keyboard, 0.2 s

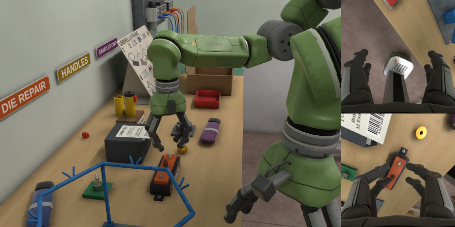R -16 430 791, 0 100 0, 96 0 27, 35, tips 19 -25 147, 18 25 147, -18 26 147, -18 -26 147. L 141 344 343, -10 100 1, -62 -7 78, 126, tips 18 74 147, 18 -74 147, -18 -74 147, -18 74 147. Base. Camera 522, -1 40 92, 100 3 0

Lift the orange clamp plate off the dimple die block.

R> a4 f1 s21 e13
